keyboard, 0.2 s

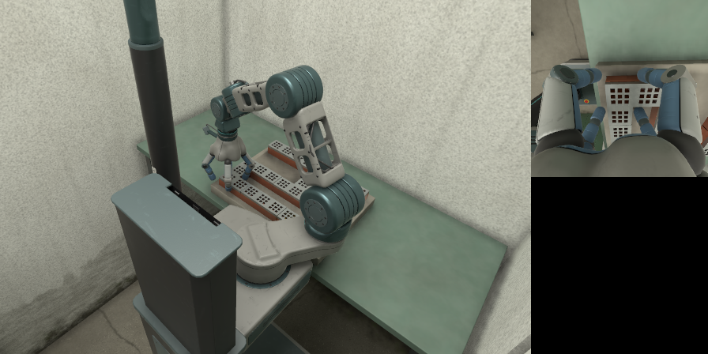R -72 783 890, 1 100 1, 100 -1 6, 85, tips 0 -52 157, 52 0 157, 0 52 158, -52 0 157. Base. Camera 857, 4 66 75, 100 -6 0

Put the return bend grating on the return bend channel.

> d6 r20 s1 x1
